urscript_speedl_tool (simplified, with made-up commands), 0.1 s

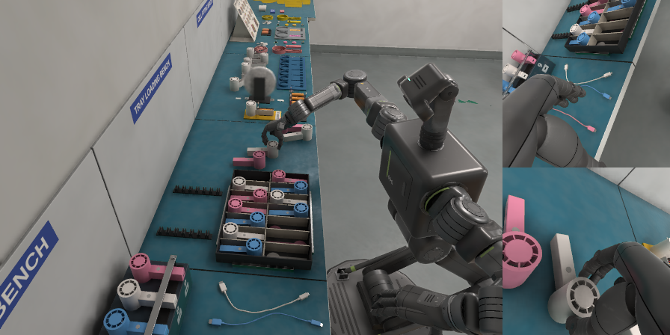R 93 896 1238, 0 100 0, -81 0 59, 47, tips 15 14 125, 24 76 126, 6 75 125, -10 40 66, -21 39 60. L 323 706 354, 0 100 0, 70 0 -72, 96, tips 15 12 123, 21 -106 124, 4 -106 125, -13 -107 122, -28 -104 102. Base. Camera 1736, 0 64 77, 100 0 0

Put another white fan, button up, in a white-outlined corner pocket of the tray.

right: speedl(in_tool([-0.001, -0.004, 0.006, 0.00, 0.00, 0.00]), a=5)
right: rq_move(173)
right: set_thumb([0.000, 0.000, 0.000])
right: set_index([0.000, 0.000, 0.000])
right: set_middle([0.000, 0.000, 0.000])
right: set_ring([0.000, 0.000, 0.000])
right: set_little([0.000, 0.000, 0.000])
left: speedl(in_tool([0.000, 0.000, 0.000, 0.00, 0.00, 0.00]), a=5)
left: rq_move(0)
left: set_thumb([0.000, 0.000, 0.000])
left: set_index([0.000, 0.000, 0.000])
left: set_middle([0.000, 0.000, 0.000])
left: set_ring([0.000, 0.000, 0.000])
left: set_little([0.000, 0.000, 0.000])
set_base([0.000, 0.000, 0.00])
